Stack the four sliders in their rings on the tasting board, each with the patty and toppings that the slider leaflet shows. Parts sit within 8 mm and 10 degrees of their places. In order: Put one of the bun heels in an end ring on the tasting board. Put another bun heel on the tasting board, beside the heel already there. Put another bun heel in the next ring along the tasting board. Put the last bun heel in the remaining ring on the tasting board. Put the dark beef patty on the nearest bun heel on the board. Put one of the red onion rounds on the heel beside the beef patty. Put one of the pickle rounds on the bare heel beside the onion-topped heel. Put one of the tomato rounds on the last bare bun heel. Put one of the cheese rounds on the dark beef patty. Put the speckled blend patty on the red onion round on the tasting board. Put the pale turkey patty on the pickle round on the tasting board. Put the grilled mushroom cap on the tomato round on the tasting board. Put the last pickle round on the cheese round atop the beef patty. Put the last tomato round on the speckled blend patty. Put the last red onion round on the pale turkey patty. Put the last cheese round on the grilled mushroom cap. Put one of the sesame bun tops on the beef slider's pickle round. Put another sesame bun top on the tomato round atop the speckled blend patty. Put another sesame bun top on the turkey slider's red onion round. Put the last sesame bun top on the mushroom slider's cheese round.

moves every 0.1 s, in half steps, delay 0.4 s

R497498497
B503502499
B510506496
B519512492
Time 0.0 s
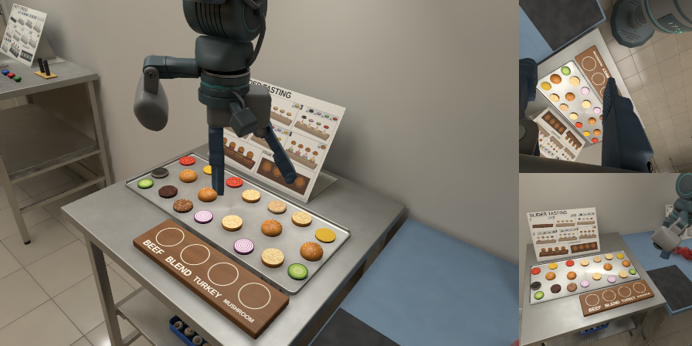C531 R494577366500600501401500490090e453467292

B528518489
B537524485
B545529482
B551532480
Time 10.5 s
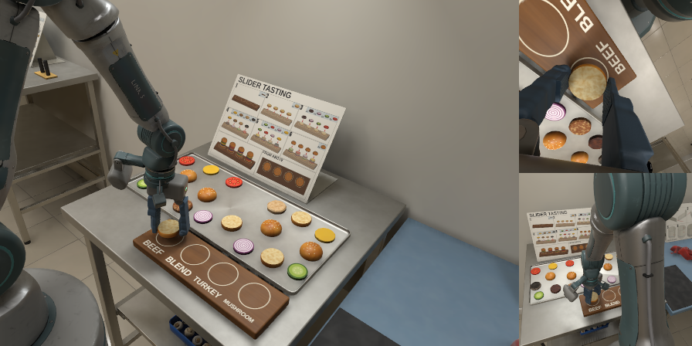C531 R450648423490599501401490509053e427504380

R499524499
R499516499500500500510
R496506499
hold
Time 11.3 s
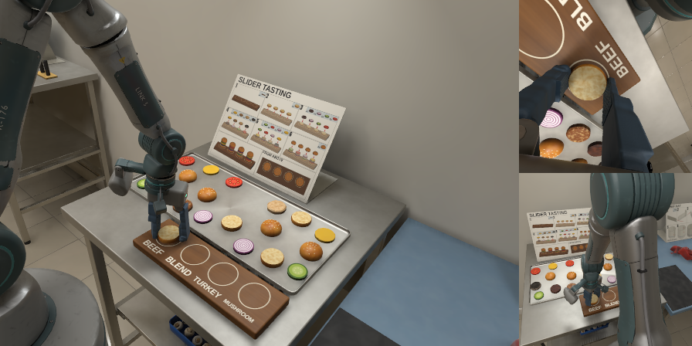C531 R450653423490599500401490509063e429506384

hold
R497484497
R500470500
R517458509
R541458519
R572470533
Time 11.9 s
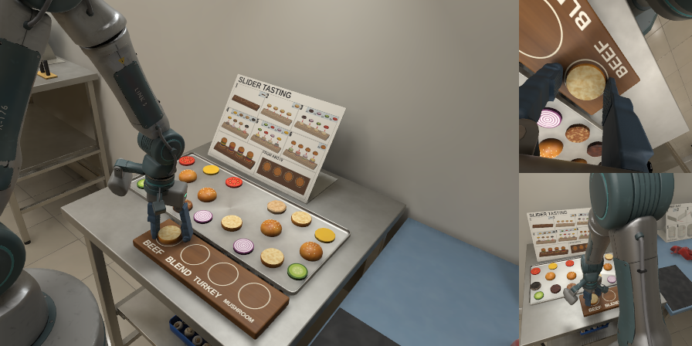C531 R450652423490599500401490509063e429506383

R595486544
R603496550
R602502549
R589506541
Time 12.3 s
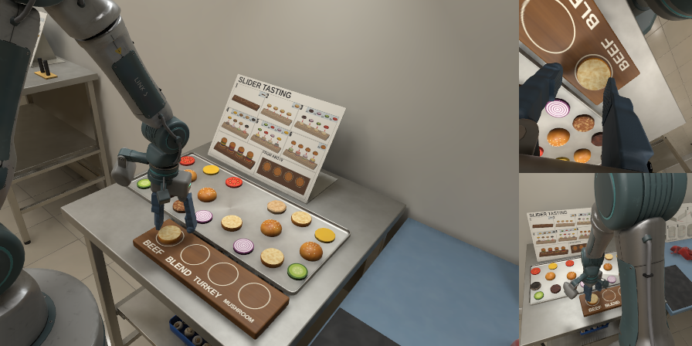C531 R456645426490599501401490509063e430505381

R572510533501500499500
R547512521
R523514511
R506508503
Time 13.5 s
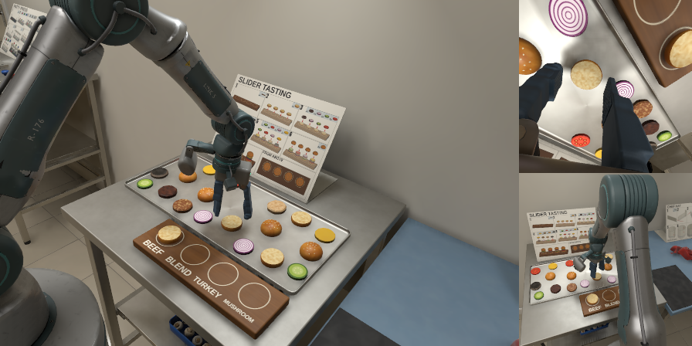C531 R486649441489599501401489509063e446517392

R499518499501500499484
R501506499
R501500499
hold
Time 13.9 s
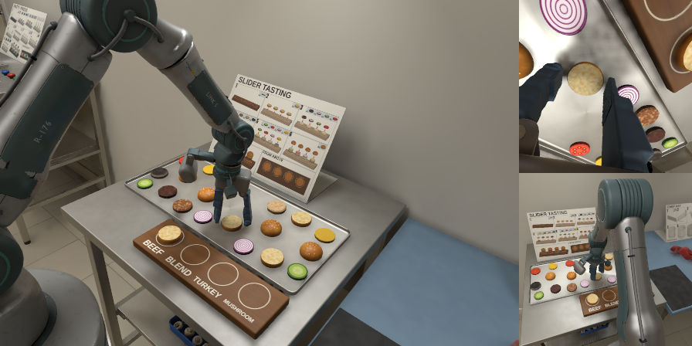C531 R486656441489599501401489509063e449521395

hold
R496500499
hold
R497500497500498503493
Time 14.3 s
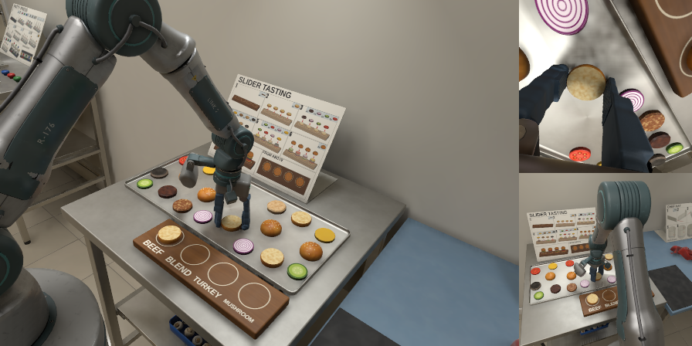C531 R487658441490600501401490509054e450521395

R497500497500500503504
hold
hold
R497488497
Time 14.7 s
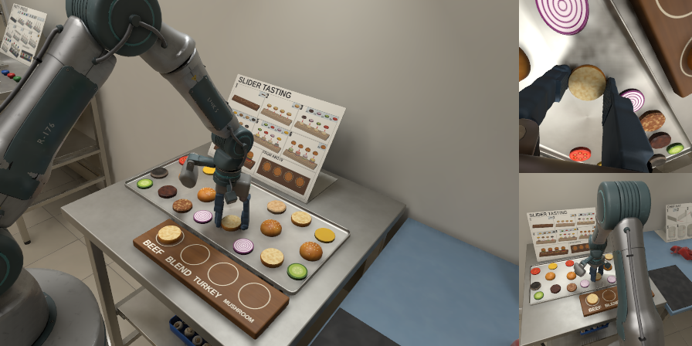C531 R487658441490600501401490508053e450521395

R496472496
R489452483500500500500
R476442462
R459448433
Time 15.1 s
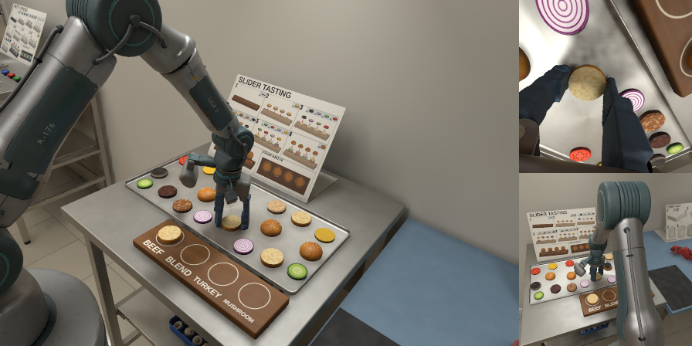C531 R487657441489599501401489509053e450521395

R447466412
R440484405
R441494406
R449502418
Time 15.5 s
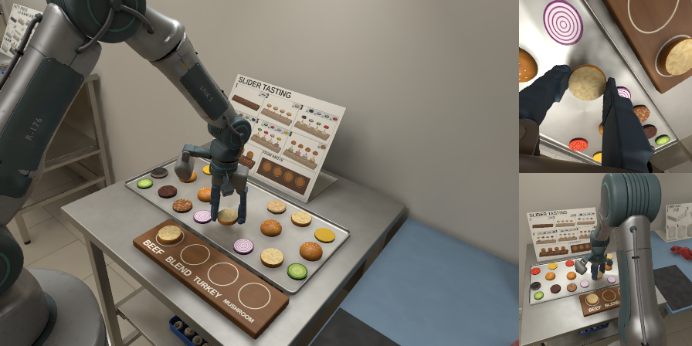C531 R482647434490599502401490509053e443513387

R459506433
R473510456
R485510476
R493506490
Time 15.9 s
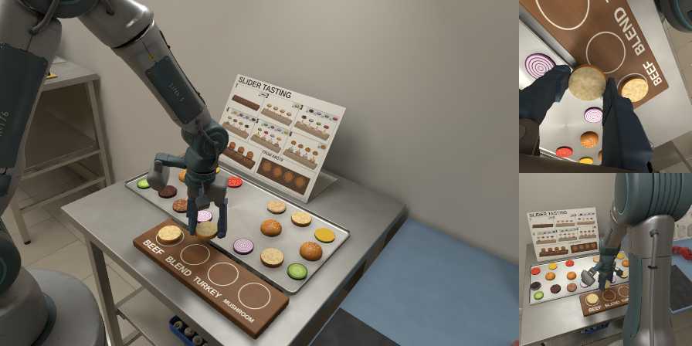C531 R471646415490599502401490509053e436505375

hold
hold
hold
R499506499
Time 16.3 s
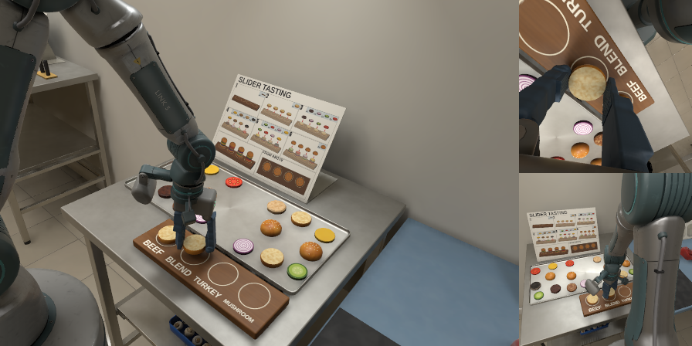C531 R468648409490599501401490509053e435504374

R499514499
R499518499
R499518499
R497514497
R497508497500498500510
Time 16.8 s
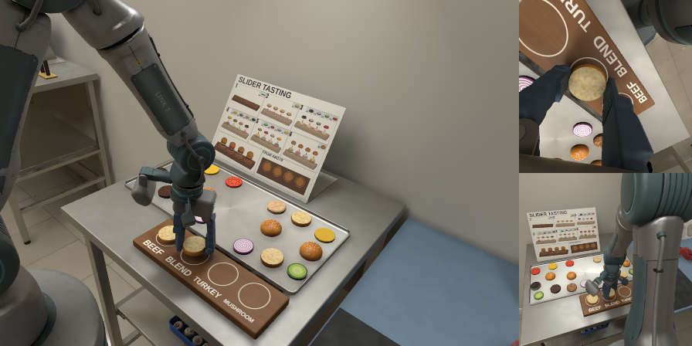C531 R468650409489599501401489509053e436505375

R496502499
hold
hold
R496498499
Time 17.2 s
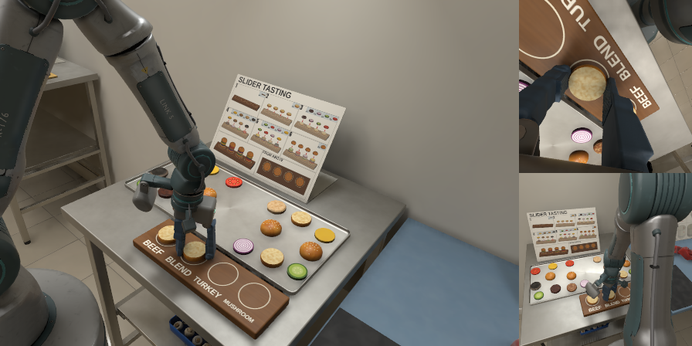C531 R468653408490599501401490508053e438506376

hold
hold
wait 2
R499480499
R503464500
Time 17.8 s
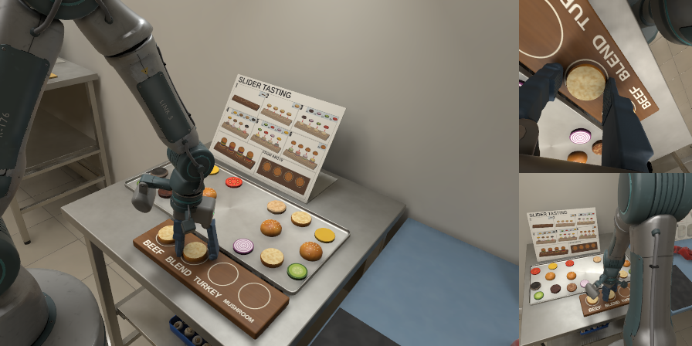C531 R467653409489599501401489508063e438506377

R525456514501502499500
R555460533500504500500
R586474550500504500500
R606488561500506500500
R613496566500506500500
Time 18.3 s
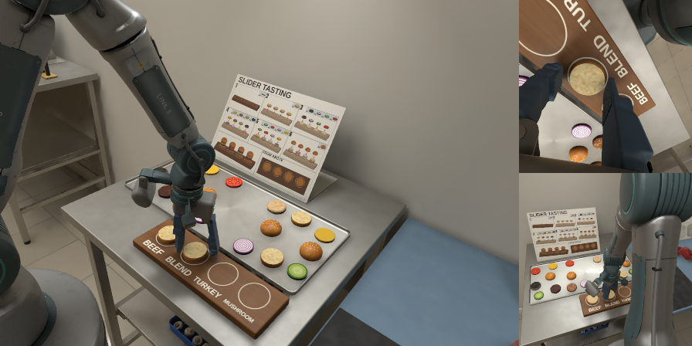C531 R471646411490599501401490509063e435504374

R614498567
R614500567500504497500
R613500568500506497500
R613500568501506499500
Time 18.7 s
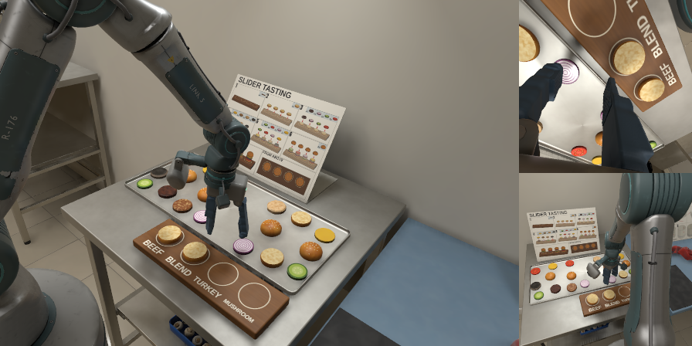C531 R490644423489599501401489512063e446511380

R611500567501506499500
R600504558
R583510550503504497500
R555514533
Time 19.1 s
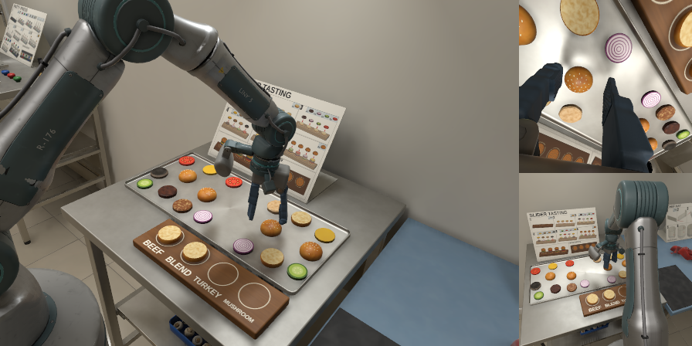C531 R514645438489599501402489516063e460525389

R531514517
R511508506
R501500501
hold
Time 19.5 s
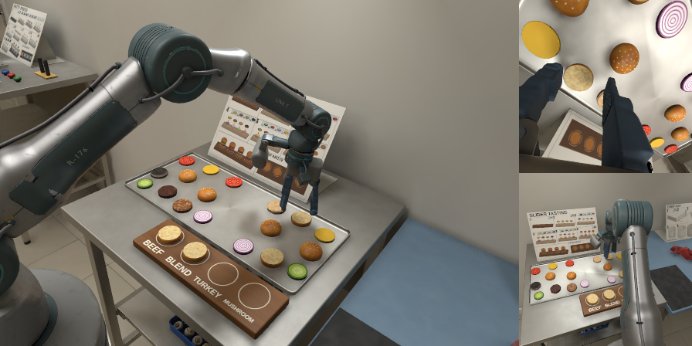C531 R533648449489599502402488518063e470541396

hold
R497510500
R496524501
R496536501
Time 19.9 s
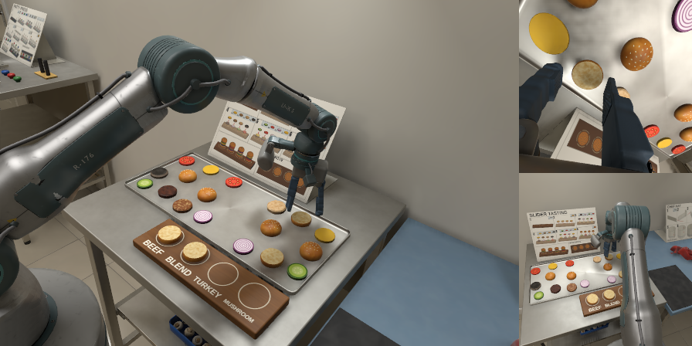C531 R534648450489599502402489518063e471543397

R496538501
R497530500
R497518497499500499484
R500504497
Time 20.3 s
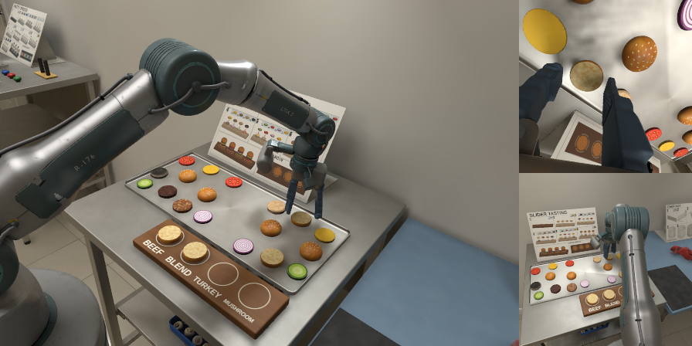C531 R534653450489599502402489518063e472545398

R503498497
hold
hold
hold
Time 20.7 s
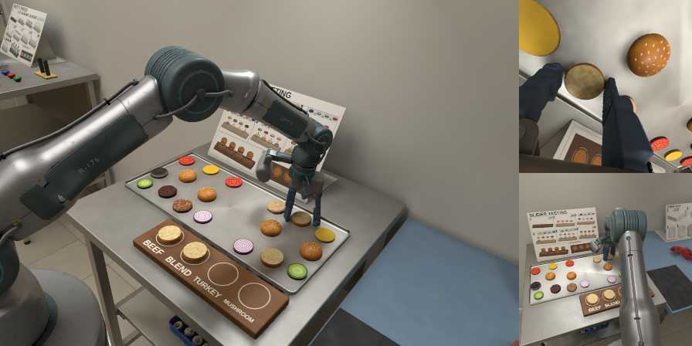C531 R534658450490599502402490518062e473547399

hold
R497500497501500501493
R497500497501500501504
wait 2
R496484499
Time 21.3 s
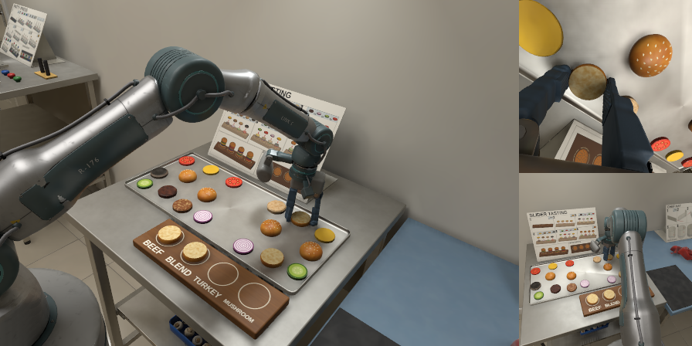C531 R534658450490600502402490518053e473548399

R493466496
R483446483
R466440463
R441452435
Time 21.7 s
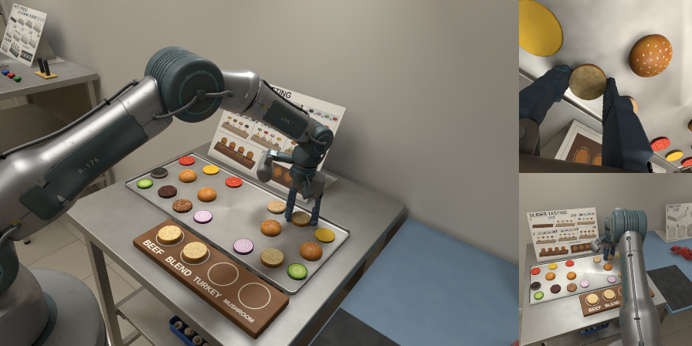C531 R534657450490599502402490518053e473547398

R420472413
R410488403
R409494402
R409496402
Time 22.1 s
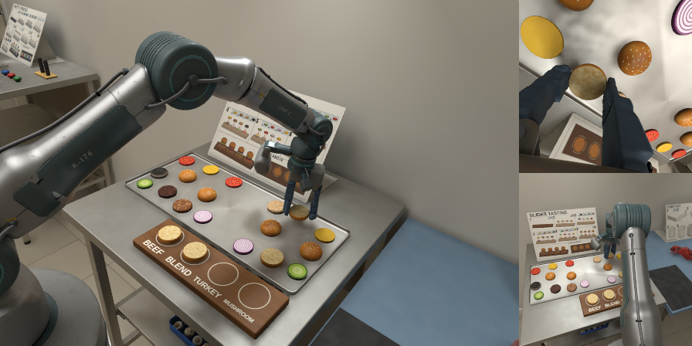C531 R528647443490599503402490518053e467534392

R409496402
R409496402
R410498403
R420502413
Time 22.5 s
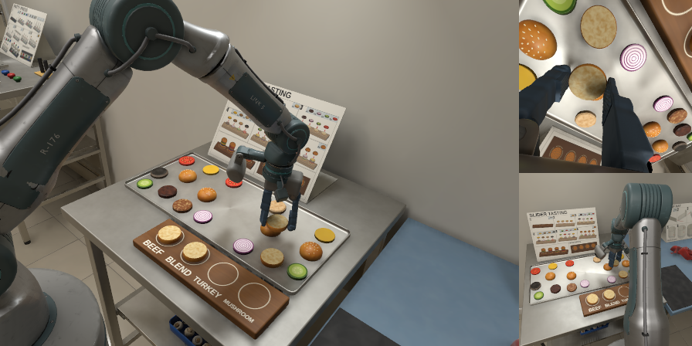C531 R509646422491600503402490518053e456518381

R434506428
R455510452
R473510473
R489506489
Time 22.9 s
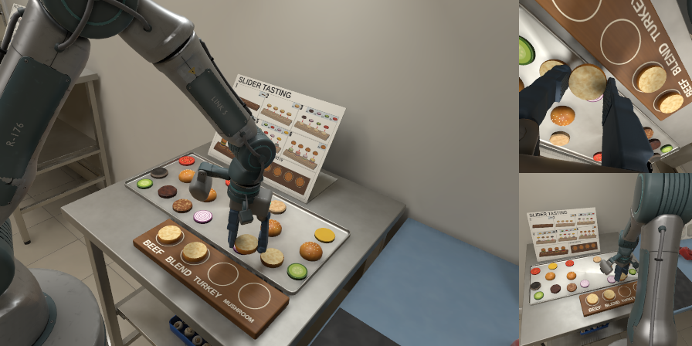C531 R492646402491600503402490518053e446508370

hold
R497498497
hold
R499500499
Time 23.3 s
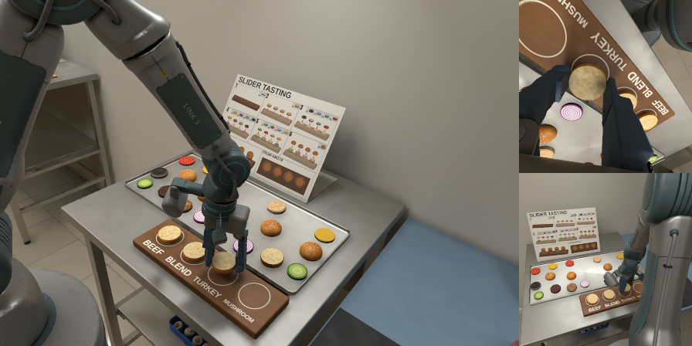C531 R485648395490599502402490519053e443506368

R499506499
R499514499
R499518499
R499518499
R499514499
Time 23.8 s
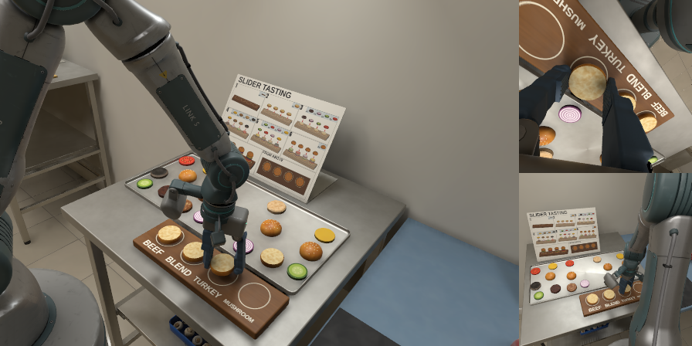C531 R485648395490599502402490519053e444506368

R497508497500500500510
hold
R496500499
hold
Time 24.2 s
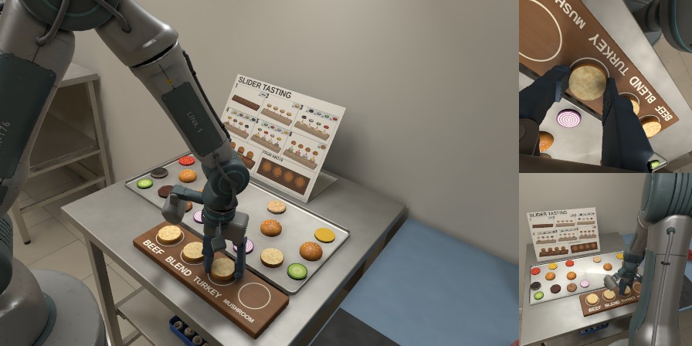C531 R486653395490599502402490519053e447508370

hold
hold
hold
hold
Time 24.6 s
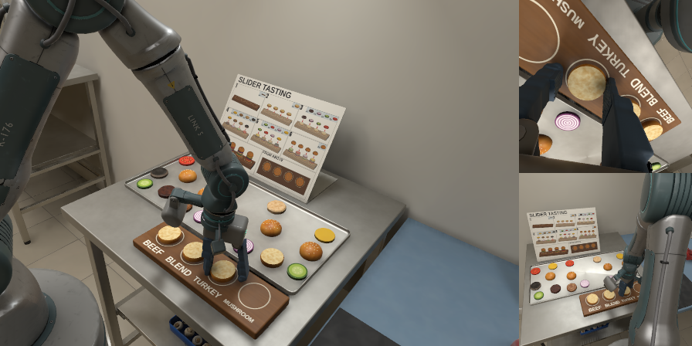C531 R485653395490599502402490519063e447508370

R496484499
R500468500
R520456509500488500500
R547458519500476500500
R576472534500466500500
R596488543501460501500
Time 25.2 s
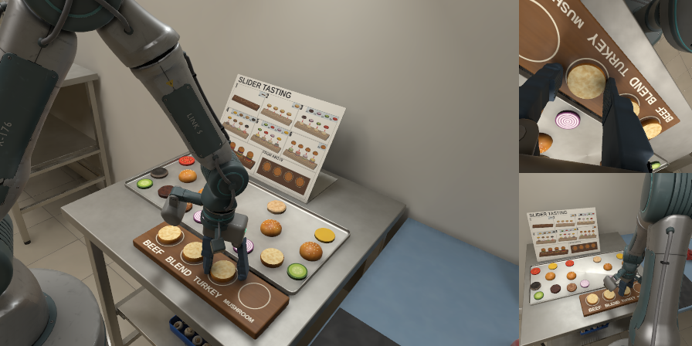C531 R485650395490599502402490519063e445507369

R595502541500462500500
R578510533500468500500
R548514520501478499500
R525514509501486499500
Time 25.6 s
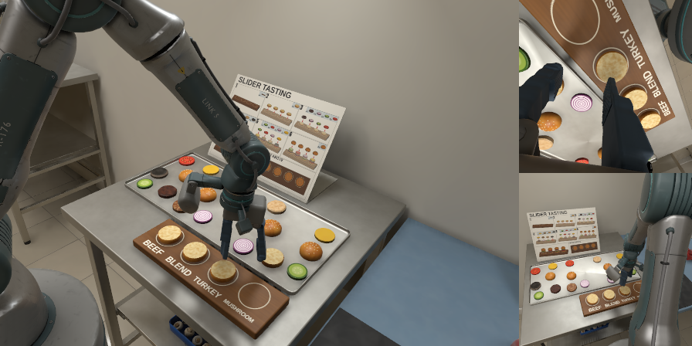C531 R500645402489599500401489496063e450510371

R508508503
hold
hold
hold
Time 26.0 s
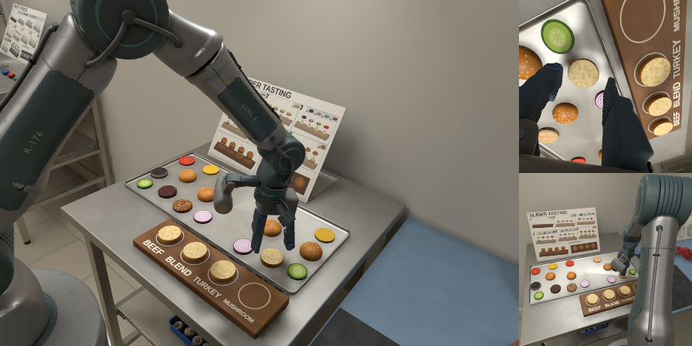C531 R512648408489599498403489478063e458517376

hold
R499510499
R499524499
R499536499
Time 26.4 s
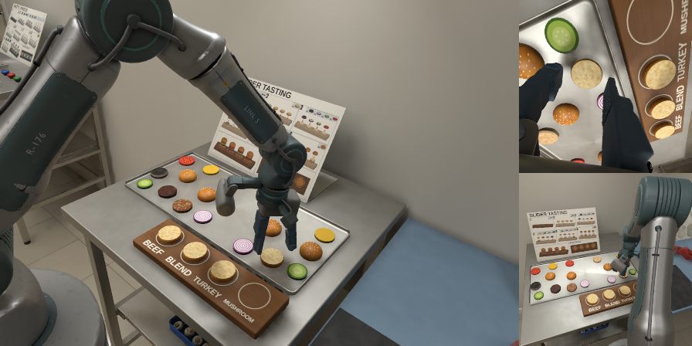C531 R512648408489599498403489477063e459518376

R497538500
R496530499
R497518497500500497484
R501506499
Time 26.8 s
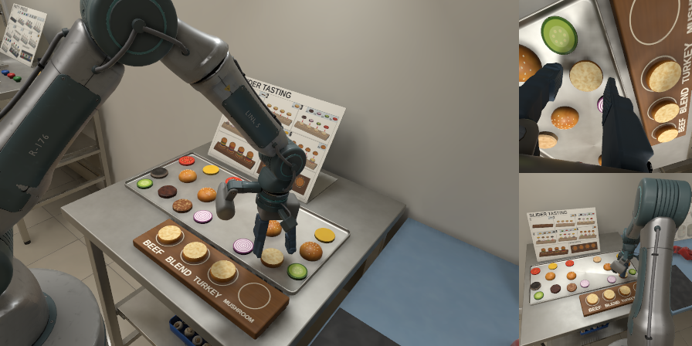C531 R513653408489599498403489478063e461520378

hold
R500498500
hold
hold
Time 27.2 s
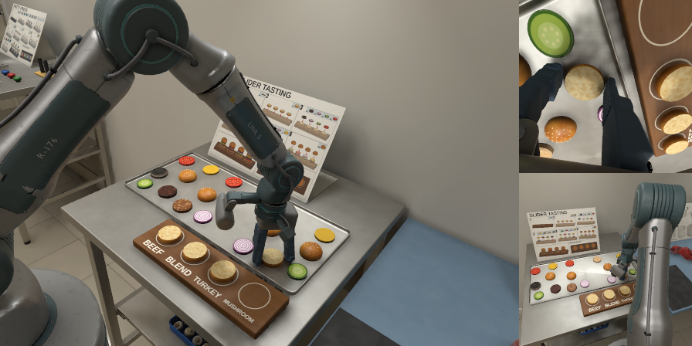C531 R513658408491600498403490478055e463522379

hold
R497498497500498503494
hold
hold
hold
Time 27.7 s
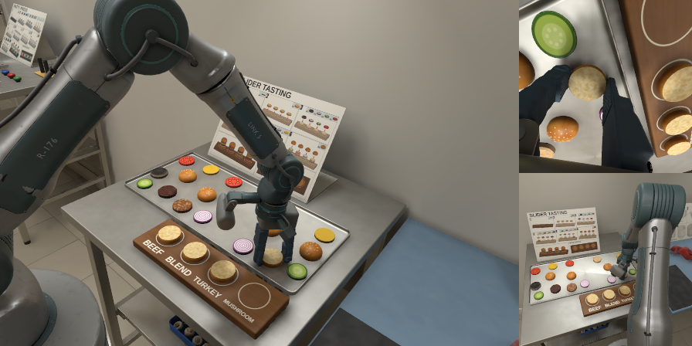C531 R513658409491600498403491478053e463522379

R496484499
R496464496
R492444477
R483436452
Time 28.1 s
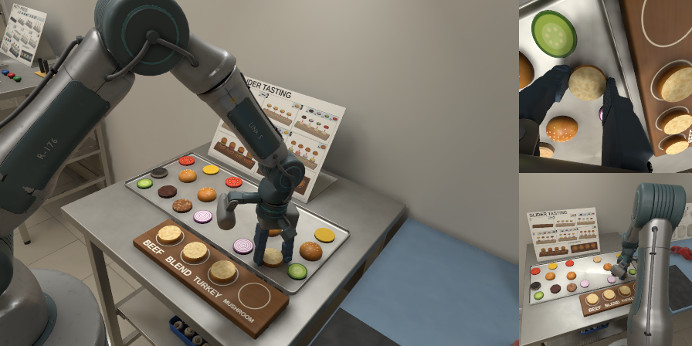C531 R513658408490599498403490477053e463522379

R469450415
R459472391
R461492390
R466504407
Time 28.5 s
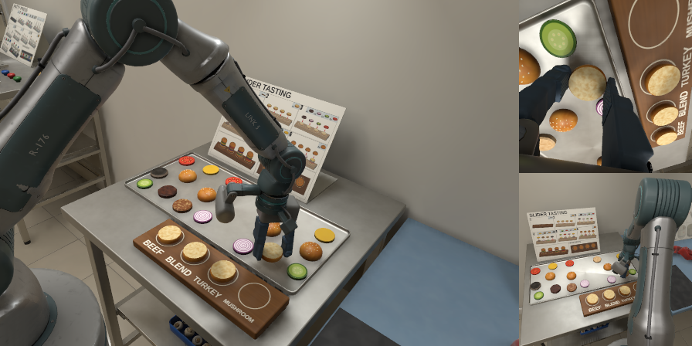C531 R511647402490599498403490477053e458516374

R476514439
R487518467
R494512486
hold
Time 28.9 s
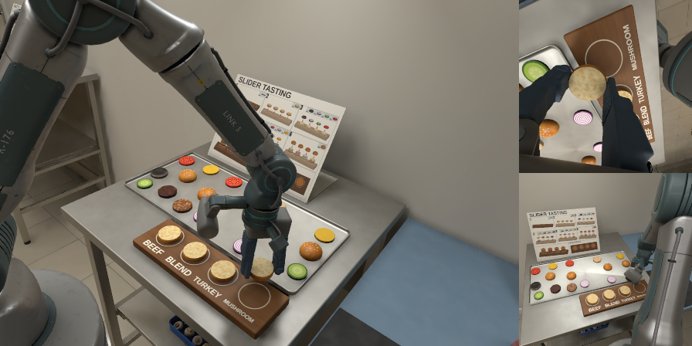C531 R505645382490599499403490477053e452509362

hold
hold
R499506499
R499514499
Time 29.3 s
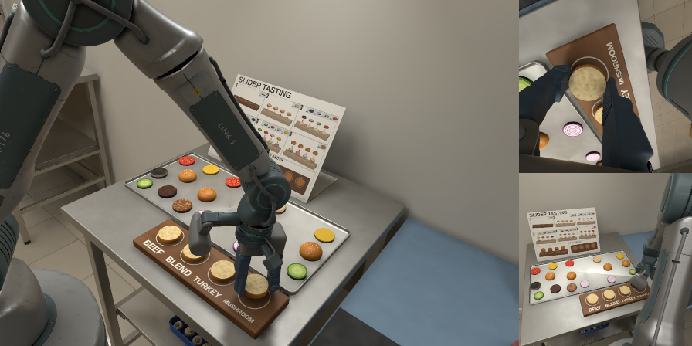C531 R503648378490599497403489477053e453509361

R499518499
R499518499
R497514497
R496508499501502499510
